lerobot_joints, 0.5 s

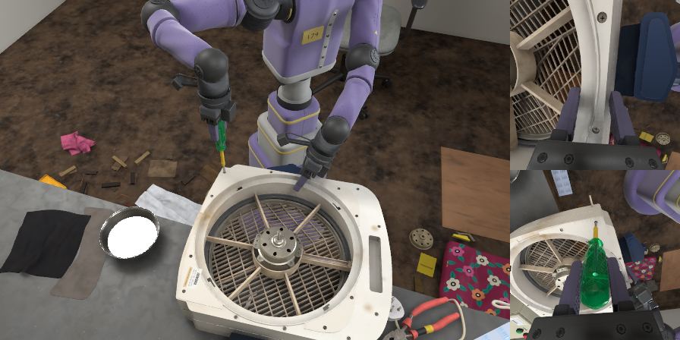R joints 59 101 -50 113 -82 92 156, 253 -371 1001, -1 0 -100, -62 78 1, 27. L joints 61 -23 -68 35 62 -63 94, 358 -202 827, -3 -44 -90, -70 65 -29, 33. Torso joints 362. Camera 843 -578 1636, -55 28 -78, 45 89 0
{"right_j1.pos": 58.6, "right_j2.pos": 100.8, "right_j3.pos": -49.8, "right_j4.pos": 113.4, "right_j5.pos": -82.3, "right_j6.pos": 91.7, "right_j7.pos": 156.5, "right_grip.pos": 40, "left_j1.pos": 61.1, "left_j2.pos": -23.3, "left_j3.pos": -68.0, "left_j4.pos": 35.0, "left_j5.pos": 62.0, "left_j6.pos": -63.3, "left_j7.pos": 93.7, "left_grip.pos": 49, "t1.pos": 361.7}

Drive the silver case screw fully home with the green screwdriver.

{"right_j1.pos": 59.6, "right_j2.pos": 100.7, "right_j3.pos": -47.4, "right_j4.pos": 113.7, "right_j5.pos": -81.3, "right_j6.pos": 94.7, "right_j7.pos": 157.8, "right_grip.pos": 0, "left_j1.pos": 60.8, "left_j2.pos": -22.4, "left_j3.pos": -68.2, "left_j4.pos": 36.9, "left_j5.pos": 61.6, "left_j6.pos": -62.7, "left_j7.pos": 94.5, "left_grip.pos": 2, "t1.pos": 361.7}
